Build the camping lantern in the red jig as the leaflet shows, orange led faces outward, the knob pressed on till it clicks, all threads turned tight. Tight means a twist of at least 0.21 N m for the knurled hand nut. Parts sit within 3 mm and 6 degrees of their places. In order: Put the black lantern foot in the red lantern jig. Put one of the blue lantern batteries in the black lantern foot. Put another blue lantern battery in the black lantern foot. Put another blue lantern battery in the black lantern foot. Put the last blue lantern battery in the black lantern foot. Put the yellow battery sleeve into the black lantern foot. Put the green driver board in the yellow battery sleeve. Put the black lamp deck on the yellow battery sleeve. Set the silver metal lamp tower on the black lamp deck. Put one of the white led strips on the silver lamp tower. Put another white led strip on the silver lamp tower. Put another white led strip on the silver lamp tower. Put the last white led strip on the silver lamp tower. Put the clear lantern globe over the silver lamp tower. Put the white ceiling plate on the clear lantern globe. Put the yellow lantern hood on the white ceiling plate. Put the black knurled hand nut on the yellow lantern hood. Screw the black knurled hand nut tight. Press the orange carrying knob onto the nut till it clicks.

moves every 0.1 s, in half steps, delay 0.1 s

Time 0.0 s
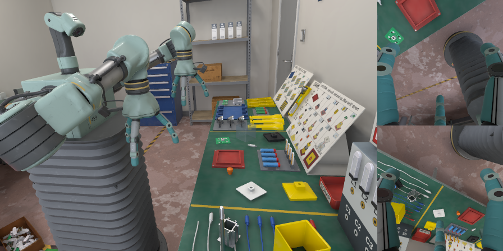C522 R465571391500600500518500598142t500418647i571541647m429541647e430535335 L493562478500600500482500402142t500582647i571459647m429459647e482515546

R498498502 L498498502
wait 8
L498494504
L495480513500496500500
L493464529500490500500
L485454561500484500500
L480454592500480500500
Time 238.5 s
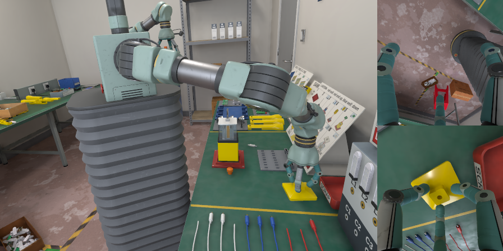C522 R584628413500600499546500411043t500470647i526515646m474515646e537533373 L467528599500600500576500435142t500582647i571459647m429459647e405503611

Rt500504500i497498500m503499500
Rt500505500i496497500m503498500
Rt500505500
Rt500505500i496497500m503498500
Rt500505500i496498500m503498501
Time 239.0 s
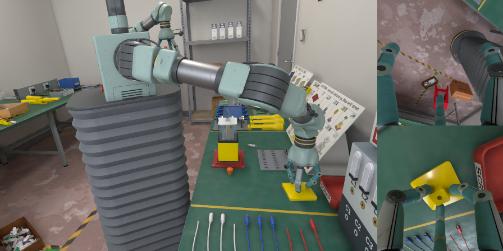C522 R584628413500600499546500411036t500475647i523513646m477513646e537534373 L466528599500600500576500435142t500582647i571459647m429459647e405503611

Rt500499500i496498500m499500500
Rt500499500i496498500
R498498500i496498500
Ri496497500
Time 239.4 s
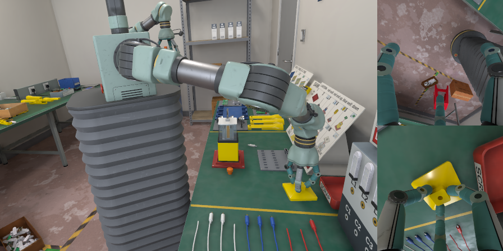C522 R584628413500600499546499411033t500475647i519511647m477514647e537534373 L466529599500600500576500435142t500582647i571459647m429459647e405503611

Rt500503499i498499499m503499500
Rt500505499i496498498m505497499
Rm505498499
Ri496498498m505497498
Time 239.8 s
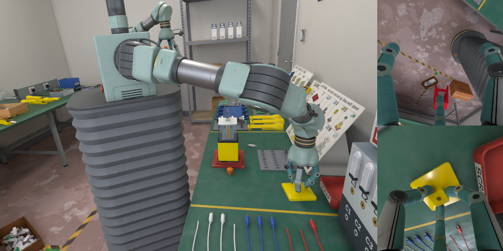C522 R584628413500600499546500411029t500477647i516510646m478513646e537534373 L466528599500600500576500435142t500582647i571459647m429459647e405503611

Rt500504498i495497498m505497498
Rt500505498m506496498
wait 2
R498474500i495497497
R496450502
R491412505500502500500t500505498m506496497
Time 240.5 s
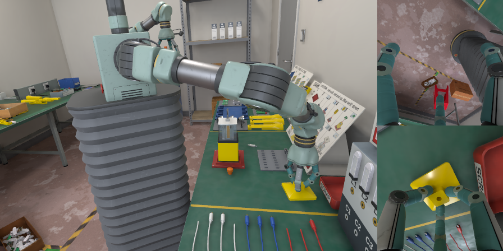C522 R584628413500600499546500411029t500477647i516509646m478513646e537533373 L467528599500600500576500435142t500582647i571459647m429459647e405503611

R483386510m507496497
R474364521500504500500
R464354532i494497498
R451356545500504500500t500506497i493496497m507495497e493426489
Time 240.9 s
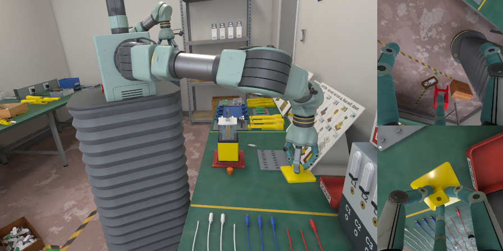C522 R581608415500600499544499410028t500477646i516509646m478513646e536525369 L467528599500600500576500435142t500582647i571459647m429459647e405503611

R442362556500504502500t500506498
R429372567500506502500
R420382574
R413392583500506502500
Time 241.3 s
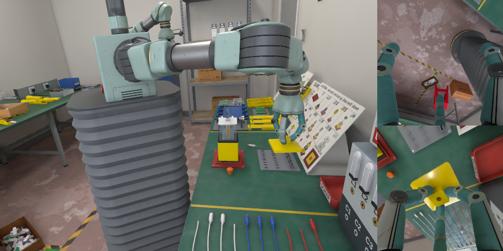C522 R572586425500600500542500409028t500477646i515509646m478513646e534513367 L466529599500600500576500435142t500582647i571459647m429459647e406503611

R406402589
R401414594500506502500
R397424598500506500500
R393436601500506502500
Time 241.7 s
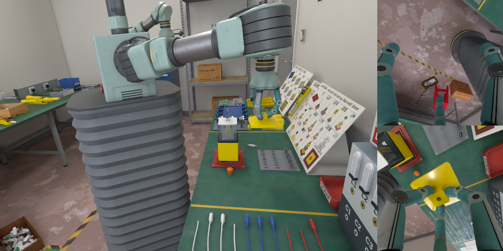C522 R556570439500600499539499408028t500477646i515509646m478513646e536505371 L466528599500600500576500435142t500582647i571459647m429459647e406503611

R391448601500506500500
R393470597500508502500
R404490586
R431514563500506502500
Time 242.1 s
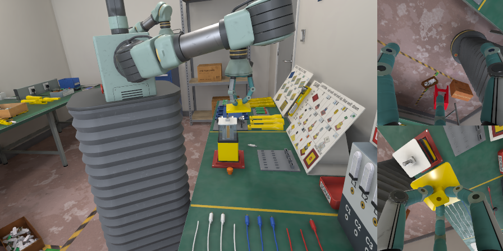C522 R538562456500600499536499407028t500477646i515509646m478513646e543499385 L466529599500600500576500435142t500582647i571459647m429459647e406503611

R458528536
R482526514
R492516501
hold
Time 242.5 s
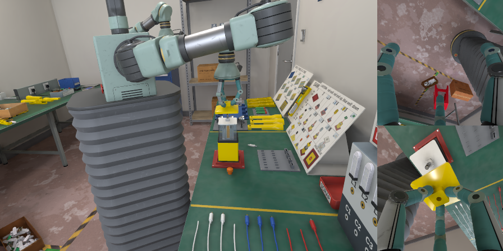C522 R531566463500600498534499406028t500477646i515509646m478513646e547502395 L466529599500600500576500435142t500582647i571459647m429459647e406503611

R498498498502500500500i494497498m508494497
R498498498
hold
R501498506
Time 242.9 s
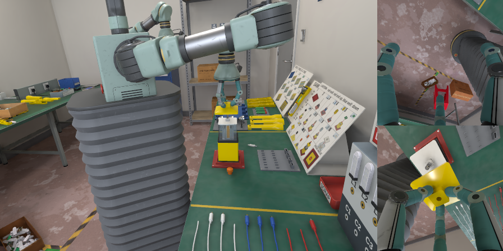C522 R531567463500600499534499406028t500477646i515509646m478513646e547502395 L466529599500600500576500435142t500582647i571459647m429459647e406503610

R505498525
R507498543
R510500557500498500500
R510500557
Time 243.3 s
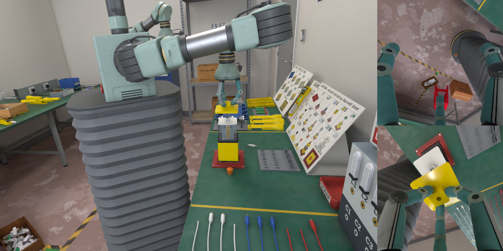C522 R532567468499600499534499406028t500477646i515509646m478513646e548502399 L466528599500600500576500435142t500582647i571459647m429459647e406503610

R507504545
R503508526
R501514510
R500518500
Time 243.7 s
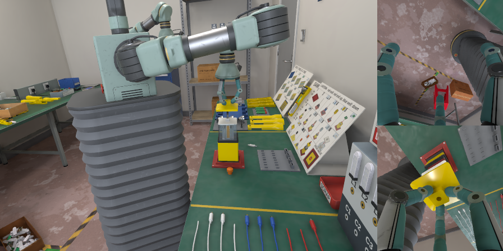C522 R533568476499600499534499406028t500477646i515509646m478513646e550503407 L466529599500600500576500435142t500582647i571459647m429459647e406503611

R500520498
R498520498
R498520498
R498516498
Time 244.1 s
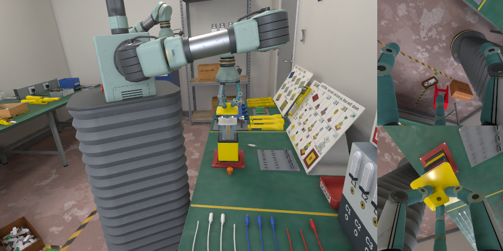C522 R534572476499600499534499406028t500477646i515509646m478513646e550505408 L466528599500600500576500435142t500582647i571459647m429459647e406503611

hold
hold
hold
hold
hold
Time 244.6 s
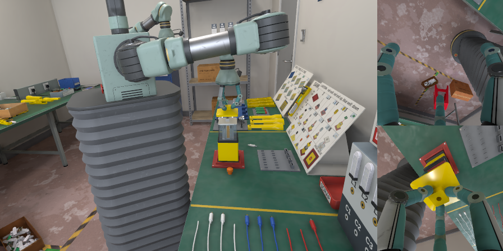C522 R534574476499600499534499406028t500477646i515509646m478513646e550506408 L466529599500600500576500435142t500582647i571459647m429459647e406503611

hold
R498498496
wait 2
R498510496
R498522496
R498530496
R498528498
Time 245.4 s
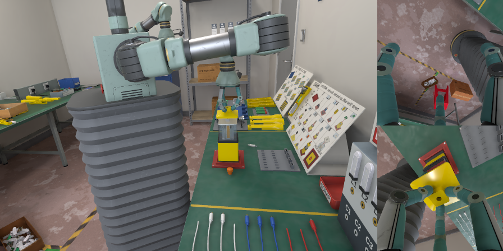C522 R534576475499600499534499406028t500477646i515509646m478513646e550507408 L466529599500600500576500435142t500582647i571459647m429459647e406503611

R498520498
hold
hold
hold
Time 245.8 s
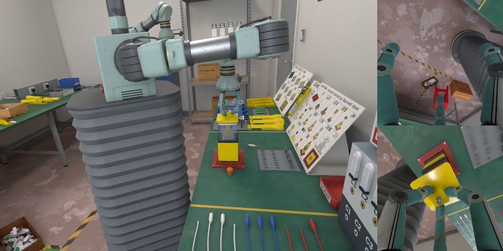C522 R534579475499600499534499406028t500477646i515509646m478513646e551510408 L466529599500600500576500435142t500582647i571459647m429459647e406503611

hold
R498500496
R498504498
R498508498
R498512498
R498512498500498500500
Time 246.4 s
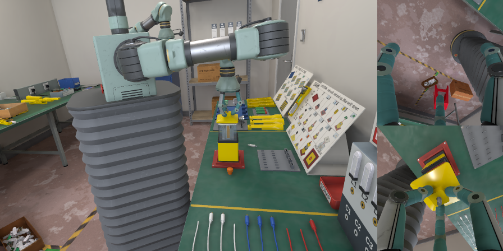C522 R534580475499600499534499406028t500477646i515509646m478513646e551511408 L466529599500600500576500435142t500582647i571459647m429459647e406503611

R498514498
R498512498
R498508498
hold
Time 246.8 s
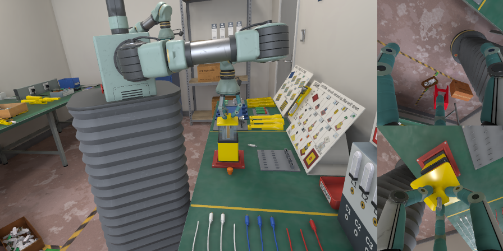C522 R534583475499600499535499406028t500477646i515509646m478513646e551512409 L466529599500600500576500435142t500582647i571459647m429459647e406503611

hold
Rt500504499i497498499m504497499
Rt500501500i499500500m501500500
Rt500499500i501501500m499501500
Rt500497500i502501500m498501500
Rt500496500i504502500m497501500
Rt500495500i508504500m495502500
Rm496502500
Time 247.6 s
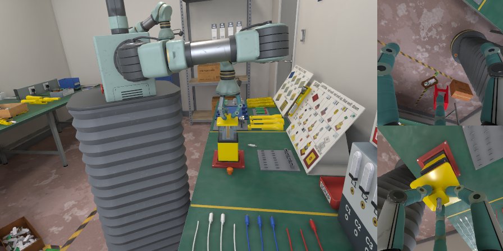C522 R534583475499600499535499406033t500475647i517510646m476514646e551513409 L466529599500600500576500435142t500582647i571459647m429459647e406503611

Rm499500500
Rm502499500
hold
hold
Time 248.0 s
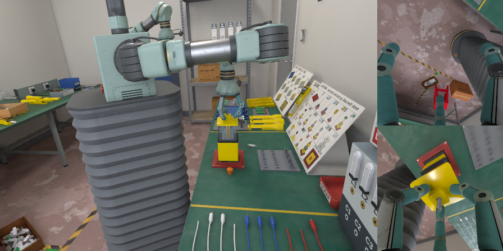C522 R534583475499600499535499406042t500471647i524514646m474515647e551513409 L466529599500600500576500435142t500582647i571459647m429459647e406503611

Ri501500500
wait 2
R498474498
R498448496500502500500t500501500i499500500
R501420490500514498500t500505498i495497498m505497498
R502412480500528500500t500501500i499500500m500499500
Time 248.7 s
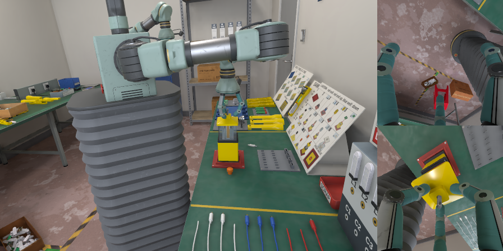C522 R534580475499600499535499406042t500471647i525514647m475515646e551511409 L466529599500600500576500435142t500582647i571459647m429459647e406503611

R509424451500552500500m501500500
R517444419500572500500m499501501
R524468384498586500500
R529484360498588498500
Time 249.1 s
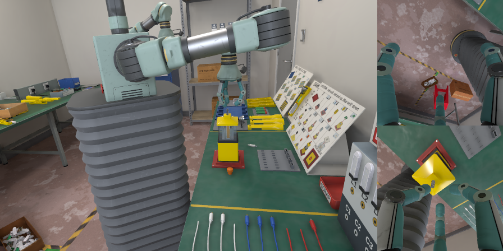C522 R535568469500600499511499401039t500473647i524514646m476514646e549504401 L466529599500600500576500435142t500582647i571459647m429459647e406503611

R532496347498588500500
R533502343500584498500
R535508341500582500500
R535512341500578498500
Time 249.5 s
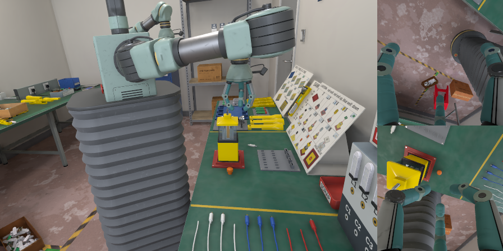C522 R541566446499600499461499408039t500472647i524514646m476514647e540506376 L467528599500600500576500435142t500582647i571459647m429459647e406503610

R535518341498576500500
R533522341498574500500
R533526341498574500500
R533528343498574500500
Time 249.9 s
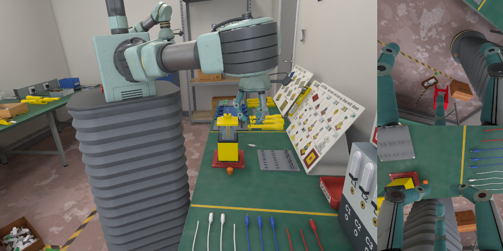C522 R547569420499600500425499434039t500472647i524514646m476514647e523511354 L466528599500600500576500435142t500582647i571459647m429459647e405503611

R533532343498572498500
R533534345498572498500
R535536345498572498500
R534540347498572500500
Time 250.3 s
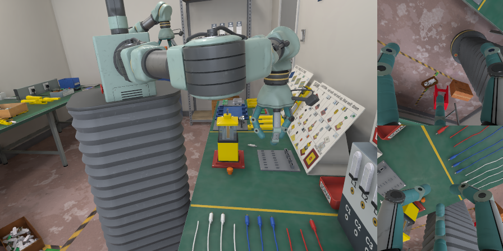C522 R553575393499600500404499470039t500472647i524514646m476514647e507516341 L466528599500600500576500435142t500582647i571459647m429459647e406503611

R534544347498572500500
R532550349498572500500
R532554351498572498500
R532560353498574498500
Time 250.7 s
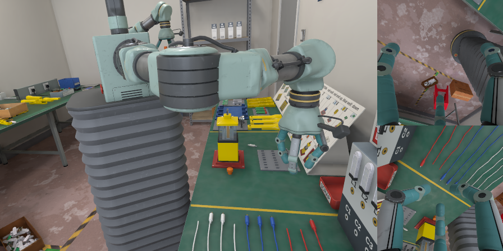C522 R560582368499600500401499512039t500472647i524514646m476514647e498519336 L466528599500600500576500435142t500582647i571459647m429459647e406503611

R529566356498576498500
R529574360498576498500
R528586370498578498500
R527598380498578498500e559516528
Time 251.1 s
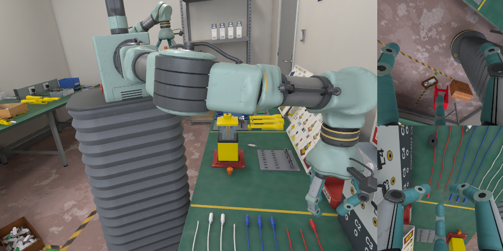C522 R565592347499600500412499548039t500472647i524514646m476514647e497520336 L466528599500600500576500435142t500582647i571459647m429459647e406503611

R520608404498576498500e569522535
R516610429498568498500
R510594459498550498500
R504572480498530498500
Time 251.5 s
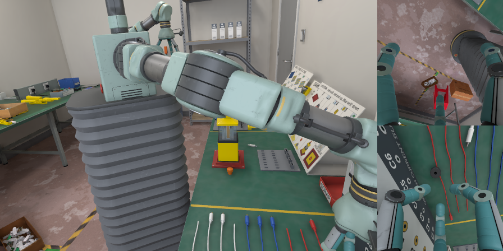C522 R569611326499600501445499584039t500472647i524514646m476514647e507523342 L467528599500600500576500435142t500582647i571459647m429459647e406503611

R501540494
hold
hold
hold
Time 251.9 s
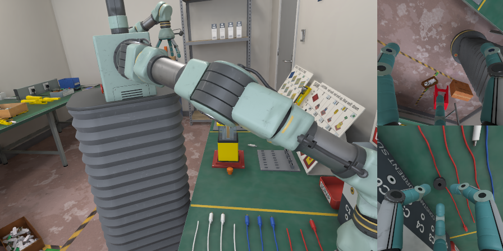C522 R570621323499600500457500590039t500472647i524514646m476514647e512528345 L467528599500600500576500435142t500582647i571459647m429459647e406503611

R498498502500500500500
hold
hold
R498512500
R498530498
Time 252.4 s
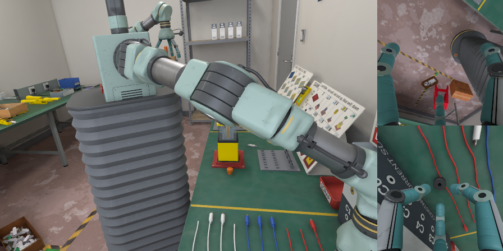C522 R570621324500600500457500590039t500472647i524514646m476514647e513528346 L467528599500600500576500435142t500582647i571459647m429459647e406503611

R498546498
R498552500
R498546500
R498536500
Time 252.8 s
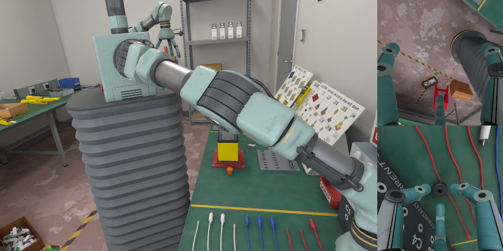C522 R570629323499600500457499590039t500472647i524514646m476514647e515533348 L467528599500600500576500435142t500582647i571459647m429459647e406503611

R498520500
hold
hold
Rt500504500i497498500m503498500
